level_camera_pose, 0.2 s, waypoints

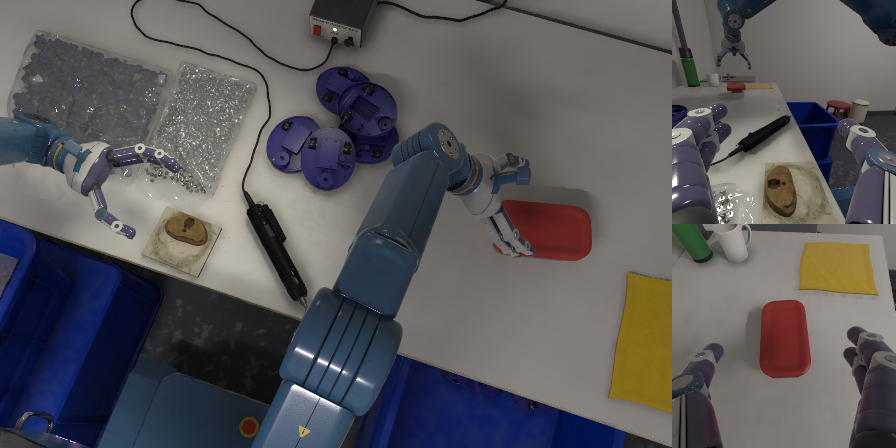R 288 884 314, 72 69 -5, -10 3 -99, 126, tips 0 -72 145, 12 71 146, -12 71 146. L -305 918 343, 89 -1 -45, -45 2 -89, 112, tips 0 66 145, 12 -64 146, -12 -64 147. Camera 1062, 0 95 31, 100 0 0
R572721328572569495490503401126t500500500i500500500m500500500 L424729336589499455455502411112t500500500i500500500m500500500

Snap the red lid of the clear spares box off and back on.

done
